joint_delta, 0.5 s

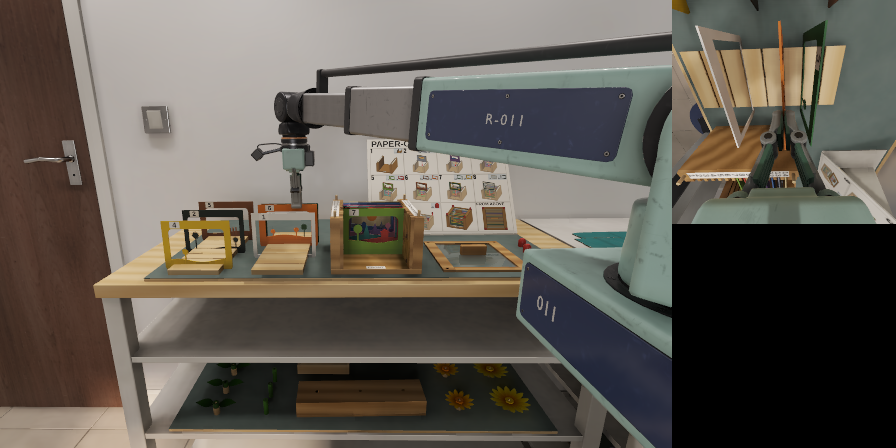R joints 57 94 147 147 0 -94 -55, 460 -629 930, 0 0 -100, -3 -100 0, 1. Torso joints 612. Base. Camera 371 268 1108, -1 -97 -25, -100 1 -1

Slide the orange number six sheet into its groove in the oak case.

R506593503503500407494499 B500500500
